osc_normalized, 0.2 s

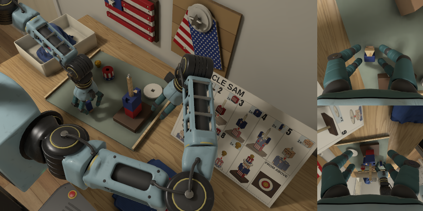R 402 -298 240, 6 36 -93, -99 17 0, 76, tips 19 -46 131, 19 46 131, -19 46 131, -19 -47 131. L 358 34 52, 0 8 -100, 98 -17 -1, 38, tips 19 27 131, 19 -27 131, -19 -27 131, -19 27 131. Base. Camera -70 -560 935, 51 32 -80, 53 -85 -1

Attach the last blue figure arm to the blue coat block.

[0.000, 0.000, 0.000, 0.000, 0.000, 0.000, -0.36, 0.000, 0.000, 0.000, 0.000, 0.000, 0.000, 0.000, 0.000, 0.000, 0.000, 0.000, 0.000, -0.005, -0.049, 0.004, 0.352, -0.067, -0.007, 0.31, 0.000, 0.000, 0.000, 0.000, 0.000, 0.000, 0.000, 0.000, 0.000, 0.000, 0.000, 0.000, 0.000, 0.000, 0.000]
